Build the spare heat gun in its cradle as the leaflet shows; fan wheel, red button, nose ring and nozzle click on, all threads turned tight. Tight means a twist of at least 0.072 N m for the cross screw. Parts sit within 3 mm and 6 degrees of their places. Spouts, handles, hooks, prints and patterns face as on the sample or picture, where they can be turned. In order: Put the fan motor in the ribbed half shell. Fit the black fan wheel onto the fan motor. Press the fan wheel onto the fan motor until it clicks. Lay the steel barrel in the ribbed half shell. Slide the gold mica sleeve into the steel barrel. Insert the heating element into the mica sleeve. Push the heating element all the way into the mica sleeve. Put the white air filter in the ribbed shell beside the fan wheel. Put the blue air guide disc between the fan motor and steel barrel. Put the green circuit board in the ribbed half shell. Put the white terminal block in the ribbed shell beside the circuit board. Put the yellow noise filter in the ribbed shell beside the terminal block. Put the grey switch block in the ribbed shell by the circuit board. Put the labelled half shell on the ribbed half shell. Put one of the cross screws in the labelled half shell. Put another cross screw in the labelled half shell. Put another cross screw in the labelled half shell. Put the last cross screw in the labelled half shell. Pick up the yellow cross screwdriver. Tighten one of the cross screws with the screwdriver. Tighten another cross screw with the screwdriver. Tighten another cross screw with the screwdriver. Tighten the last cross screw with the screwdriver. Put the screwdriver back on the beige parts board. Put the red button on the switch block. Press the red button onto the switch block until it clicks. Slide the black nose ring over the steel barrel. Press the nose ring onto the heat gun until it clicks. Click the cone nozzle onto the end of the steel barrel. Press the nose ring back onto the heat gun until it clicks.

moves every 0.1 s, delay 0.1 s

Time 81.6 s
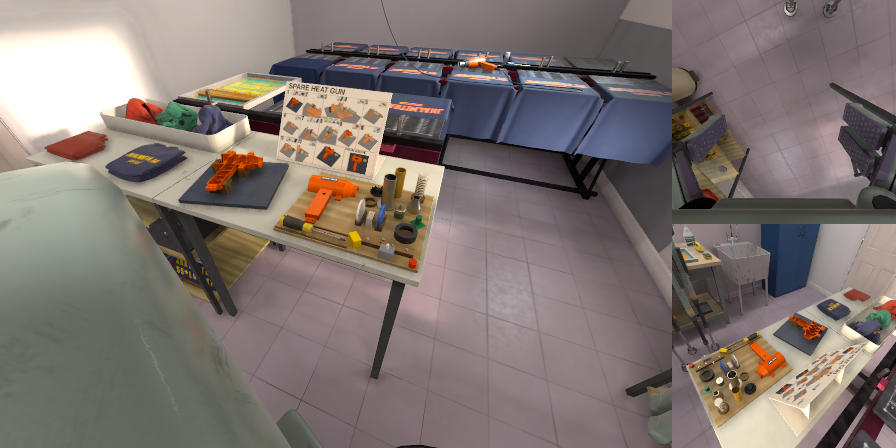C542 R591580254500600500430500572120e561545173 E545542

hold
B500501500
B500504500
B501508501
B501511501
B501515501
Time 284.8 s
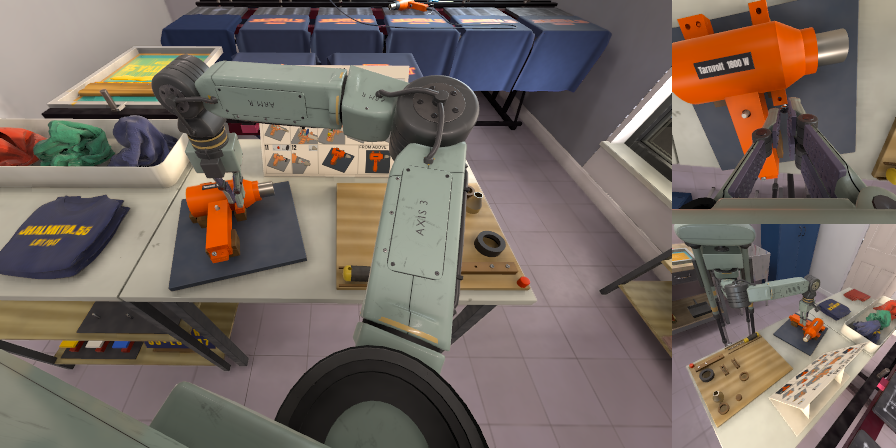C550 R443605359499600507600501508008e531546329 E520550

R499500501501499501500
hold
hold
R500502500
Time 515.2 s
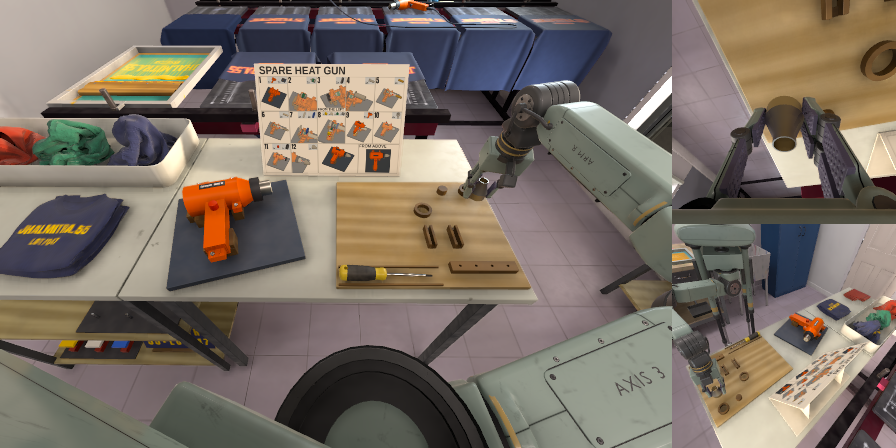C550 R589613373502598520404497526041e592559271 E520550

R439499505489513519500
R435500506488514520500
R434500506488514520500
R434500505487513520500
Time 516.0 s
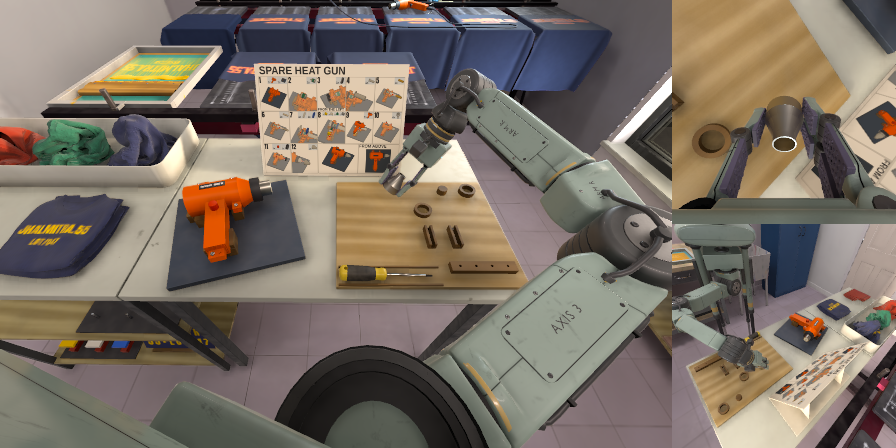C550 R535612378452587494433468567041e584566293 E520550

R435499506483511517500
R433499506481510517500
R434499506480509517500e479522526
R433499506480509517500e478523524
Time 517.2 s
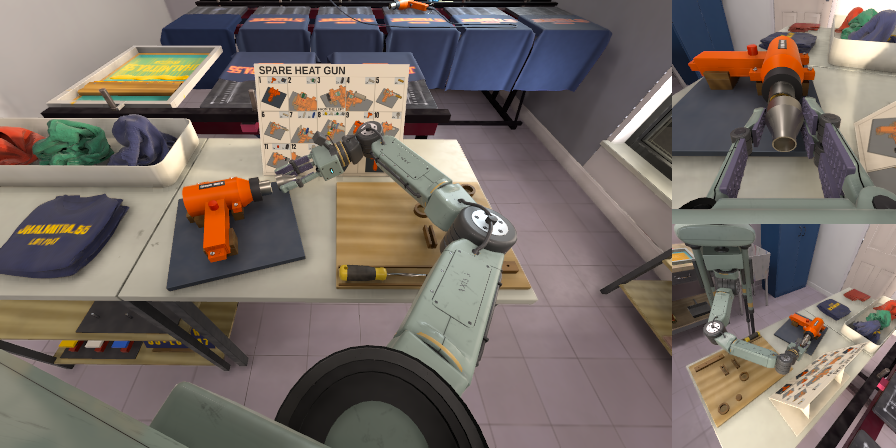C550 R468616384409532474473500596041e561593317 E520550

hold
R499500498501500499500
R496500497501500498500
R493500496501500498500
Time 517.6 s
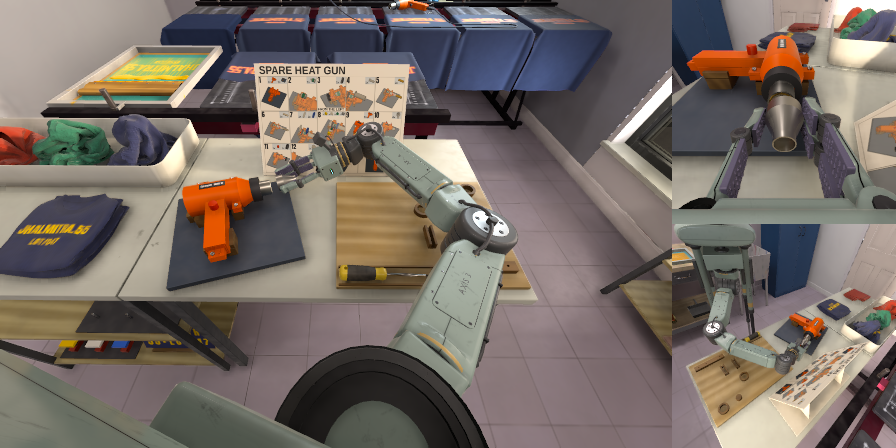C550 R468616384409532475473500596041e562593317 E520550

R492500496501500498500
R493500496500500498500
R495500497
R497502499
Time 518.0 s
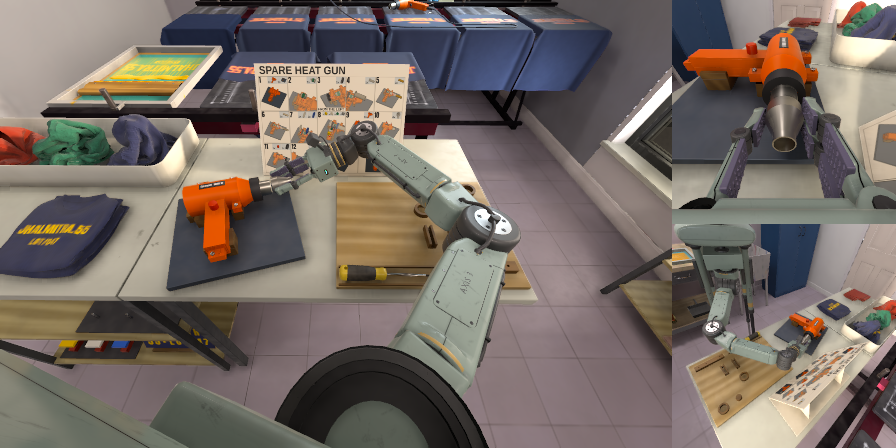C550 R465616382410536475473500596041e562592317 E520550

R498503500
R499503500500500502500
R500502499499500504500
R500502500499500506500
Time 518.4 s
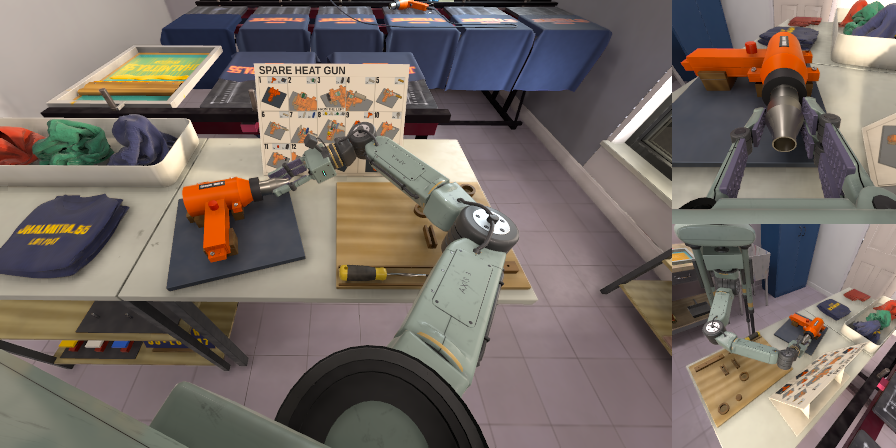C550 R463617382410535475473500596041e562593317 E520550

R500502500498500507500
R499501500498500506500
R499501500498500505500
R498500499
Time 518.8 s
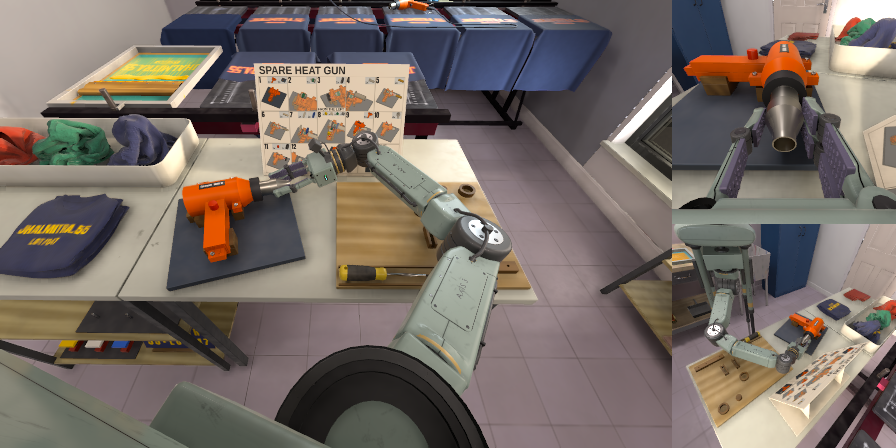C550 R464617382407526474473500596041e561598316 E520550

R498500499500500501500
hold
hold
R486500496
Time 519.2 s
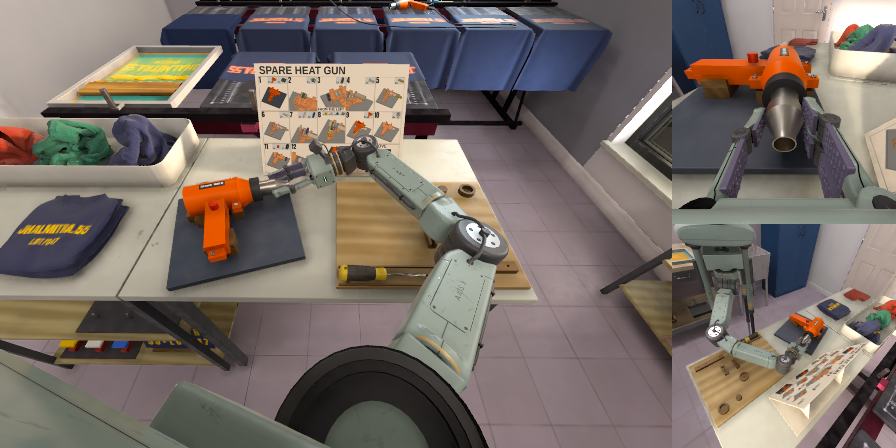C550 R463617381406523474473500596041e561600316 E520550

R474500493
R478500493
hold
hold
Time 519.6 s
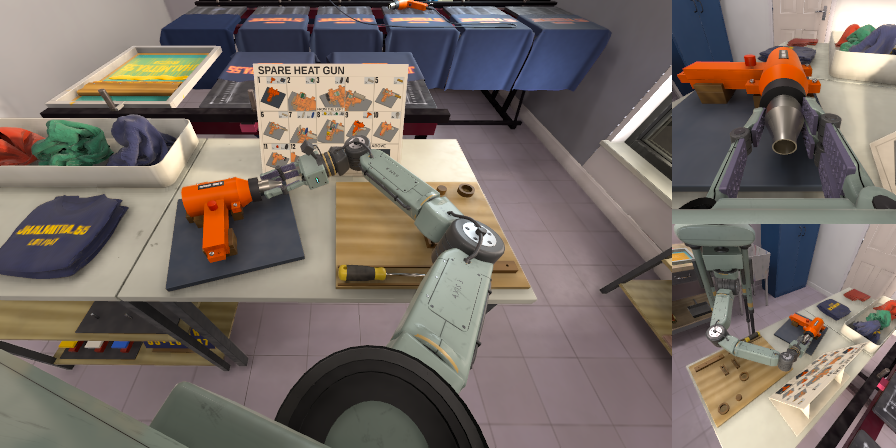C550 R458617380406523474473500596041e559600317 E520550

hold
hold
hold
hold
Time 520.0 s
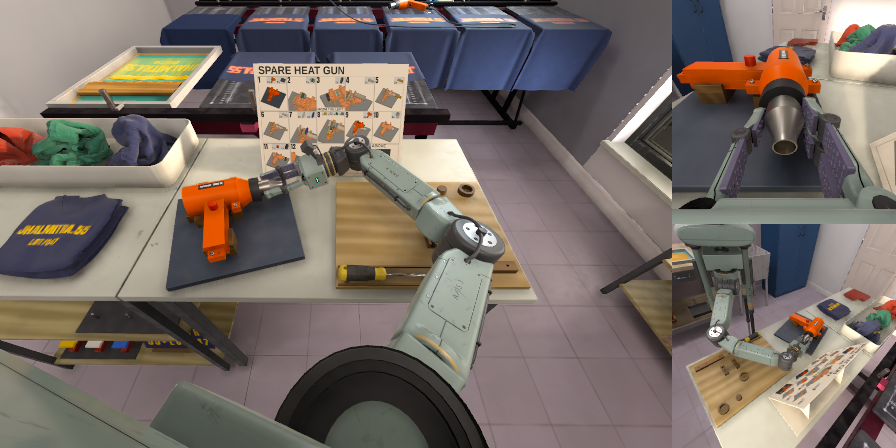C550 R458617380406523474474500596041e559600317 E520550

hold
hold
R492501497
R494501498
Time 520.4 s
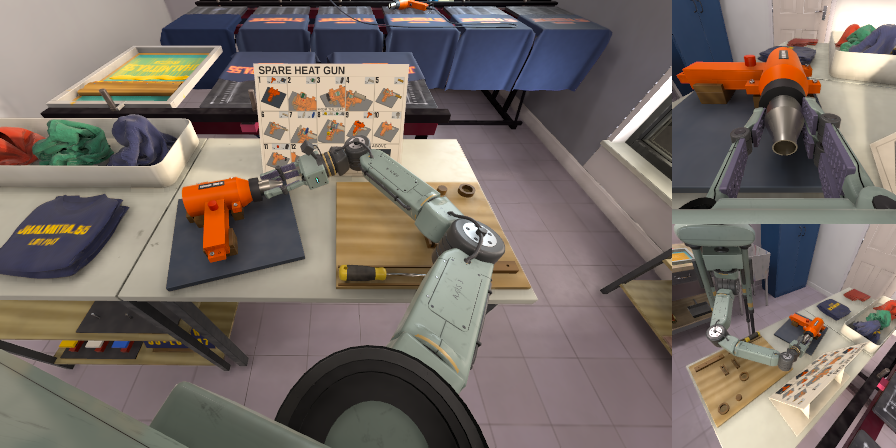C550 R458617380406523474474500596041e559600317 E520550

R498500499
R502500500
R504500501
R505500501
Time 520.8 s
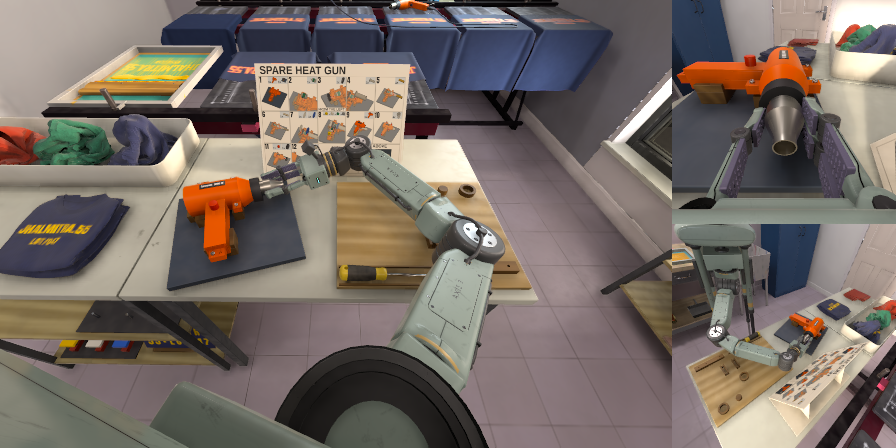C550 R459617380406523474473500596041e560600317 E520550

hold
R503499501
hold
hold
